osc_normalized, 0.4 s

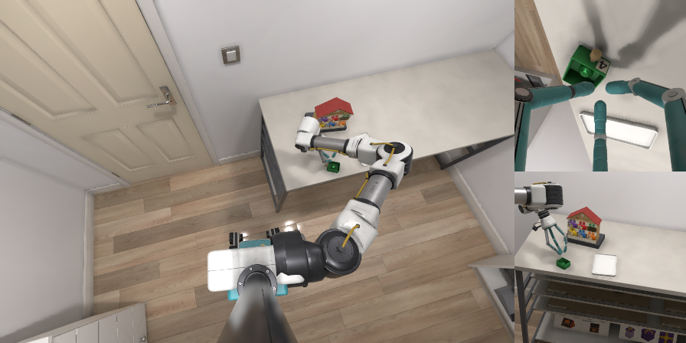R 493 -441 65, -18 -54 -82, 95 -30 0, 17, tips 0 -15 199, 13 7 199, -13 8 200. Base. Camera 33 -15 1152, 36 -3 -93, -9 -100 0

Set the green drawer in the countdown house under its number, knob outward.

[-0.018, -0.065, -0.110, -0.001, -0.012, -0.017, 0.81, 0.000, 0.000, 0.000, 0.000, 0.000, 0.000, 0.000, 0.000, 0.000, 0.000, 0.000, 0.000]
